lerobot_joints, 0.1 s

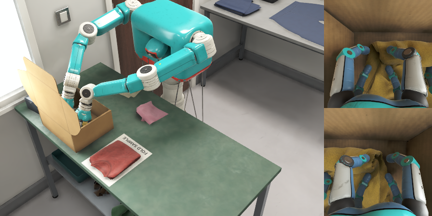R joints 90 19 -105 48 -93 45 7, 679 -90 39, 48 4 -88, -55 -76 -34, 48, tips 0 -31 123, 31 0 123, 0 30 123, -30 0 123. L joints 84 10 -83 40 -116 60 16, 669 48 40, 48 4 -87, 68 -65 34, 47, tips 0 32 124, 31 0 123, 0 -29 123, -32 0 123. Torso joints 419. Base. Camera 1192 1290 1257, -50 -58 -64, -74 67 -3
{"right_j1.pos": 90.4, "right_j2.pos": 18.8, "right_j3.pos": -104.7, "right_j4.pos": 48.5, "right_j5.pos": -93.0, "right_j6.pos": 45.0, "right_j7.pos": 6.6, "right_grip.pos": 38, "right_thumb_x.pos": 0.0, "right_thumb_y.pos": -31.0, "right_thumb_z.pos": 123.3, "right_index_x.pos": 30.7, "right_index_y.pos": 0.0, "right_index_z.pos": 123.1, "right_middle_x.pos": 0.0, "right_middle_y.pos": 30.4, "right_middle_z.pos": 123.1, "right_ring_x.pos": -30.3, "right_ring_y.pos": 0.0, "right_ring_z.pos": 122.9, "left_j1.pos": 83.7, "left_j2.pos": 9.9, "left_j3.pos": -82.9, "left_j4.pos": 40.4, "left_j5.pos": -115.7, "left_j6.pos": 60.1, "left_j7.pos": 16.0, "left_grip.pos": 38, "left_thumb_x.pos": 0.0, "left_thumb_y.pos": 31.8, "left_thumb_z.pos": 123.7, "left_index_x.pos": 30.6, "left_index_y.pos": 0.0, "left_index_z.pos": 123.1, "left_middle_x.pos": 0.0, "left_middle_y.pos": -28.9, "left_middle_z.pos": 123.5, "left_ring_x.pos": -31.6, "left_ring_y.pos": 0.0, "left_ring_z.pos": 123.0, "t1.pos": 419.1, "forward.pos": 0.0, "left.pos": 0.0, "turn_left.pos": 0.0}

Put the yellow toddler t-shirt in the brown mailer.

{"right_j1.pos": 90.7, "right_j2.pos": 18.8, "right_j3.pos": -105.2, "right_j4.pos": 48.4, "right_j5.pos": -94.2, "right_j6.pos": 44.1, "right_j7.pos": 7.6, "right_grip.pos": 24, "right_thumb_x.pos": 0.0, "right_thumb_y.pos": -21.0, "right_thumb_z.pos": 120.3, "right_index_x.pos": 16.7, "right_index_y.pos": 0.0, "right_index_z.pos": 119.1, "right_middle_x.pos": 0.0, "right_middle_y.pos": 16.4, "right_middle_z.pos": 119.1, "right_ring_x.pos": -16.3, "right_ring_y.pos": 0.0, "right_ring_z.pos": 118.9, "left_j1.pos": 83.8, "left_j2.pos": 10.7, "left_j3.pos": -83.3, "left_j4.pos": 41.5, "left_j5.pos": -116.9, "left_j6.pos": 59.3, "left_j7.pos": 17.3, "left_grip.pos": 33, "left_thumb_x.pos": 0.0, "left_thumb_y.pos": 27.9, "left_thumb_z.pos": 121.7, "left_index_x.pos": 25.6, "left_index_y.pos": 0.0, "left_index_z.pos": 122.1, "left_middle_x.pos": 0.0, "left_middle_y.pos": -22.9, "left_middle_z.pos": 121.5, "left_ring_x.pos": -27.6, "left_ring_y.pos": 0.0, "left_ring_z.pos": 122.0, "t1.pos": 419.1, "forward.pos": 0.2, "left.pos": 0.0, "turn_left.pos": 0.0}
